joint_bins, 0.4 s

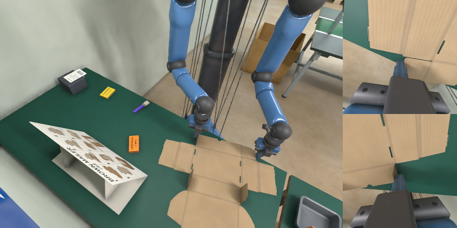R joints -27 -10 112 0 -102 35, 339 -84 63, 0 0 -100, -15 -99 0, 0. L joints 4 -7 100 0 -93 -13, 387 240 12, 0 0 -100, -15 -99 0, 0. Torso joints 759. Base. Camera 859 -193 841, -63 -3 -78, -11 99 5

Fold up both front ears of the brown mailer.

109 140 97 128 147 147 1 128 128 128 128 128 128 1 128 128 128 128
